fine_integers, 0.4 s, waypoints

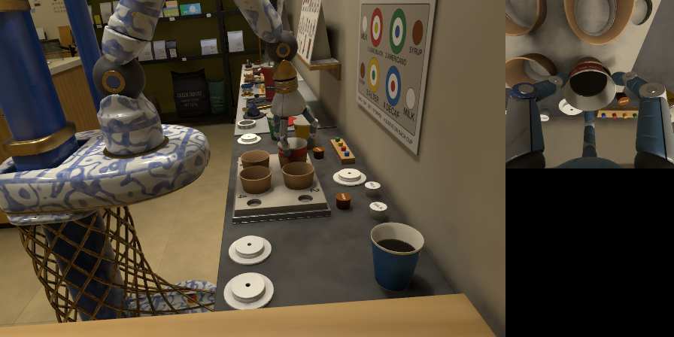R 454 62 106, 6 8 -99, 40 91 10, 73, tips 0 -43 147, 39 22 147, -39 22 146. Base. Camera 369 -808 453, -3 90 -43, 100 -1 -9
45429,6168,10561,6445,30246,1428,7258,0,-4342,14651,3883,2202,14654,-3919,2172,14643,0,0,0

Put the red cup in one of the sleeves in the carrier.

45395,6160,9962,6441,30242,1429,5770,0,-3236,14449,2493,1401,14366,-2581,1330,14345,3,13,1
